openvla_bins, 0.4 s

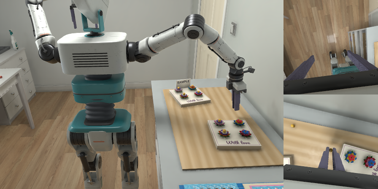R 505 68 1217, 19 86 47, 9 47 -88, 13. L -365 -446 1482, 3 89 46, 100 -2 -4, 128. Base. Camera 1560, -3 -89 -46

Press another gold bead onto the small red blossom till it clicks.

118 150 72 128 145 137 0 128 128 128 128 128 128 255 128 128 128
